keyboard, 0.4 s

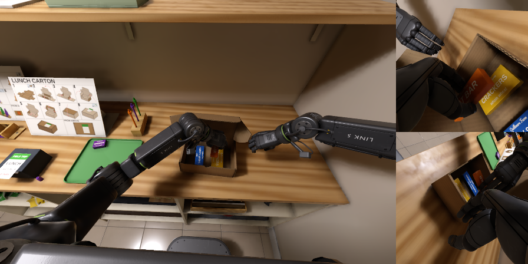R 251 500 324, 15 95 26, -99 15 2, 32, tips 12 17 104, 18 62 106, 4 62 106, -10 62 102, -23 64 92. L 78 525 356, 4 94 34, -99 -1 16, 27, tips 13 -16 105, 17 -55 106, 4 -56 105, -11 -49 102, -23 -50 92. Base. Head 3 50. Camera 632, 0 77 64, 100 0 0

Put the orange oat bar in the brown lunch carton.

R> x1 L> d2 f15 w1 q2 x14 thumb -1 3 1 index 0 -2 0
